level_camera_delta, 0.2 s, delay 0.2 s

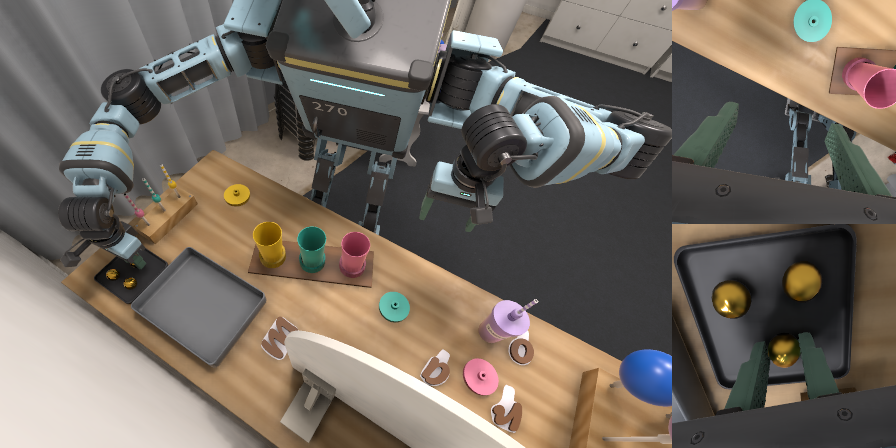R -479 790 388, -1 100 0, -91 0 42, 28. L 238 542 369, 0 100 0, -96 0 28, 80. Base. Camera 814, 3 84 54, 100 -4 0

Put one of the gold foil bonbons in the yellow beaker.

R500500500500500500498 L529480496500500499500 B500500500
